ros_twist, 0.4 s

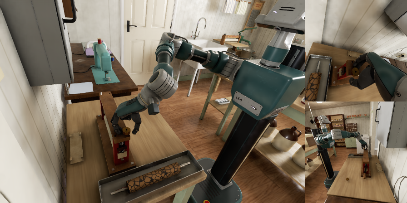R 644 -48 939, 1 1 -100, 88 -48 0, 40, tips 15 19 124, 24 74 126, 6 74 126, -10 39 63, -21 38 57. Base. Camera 765 343 1339, -40 -74 -55, -90 42 10

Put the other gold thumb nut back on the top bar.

twist: {linear: {x: 0.000, y: 0.000, z: 0.034}, angular: {x: 0.00, y: 0.00, z: 0.00}}
gripper: {position: 0.039}
thumb: {thumb_x: 0.000, thumb_y: 0.000, thumb_z: 0.000}
index: {index_x: 0.000, index_y: 0.000, index_z: 0.000}
middle: {middle_x: 0.000, middle_y: 0.000, middle_z: 0.000}
ring: {ring_x: 0.000, ring_y: 0.003, ring_z: 0.003}
little: {little_x: -0.001, little_y: 0.000, little_z: 0.002}
cmd_vel: {linear: {x: 0.000, y: 0.000}, angular: {z: 0.000}}
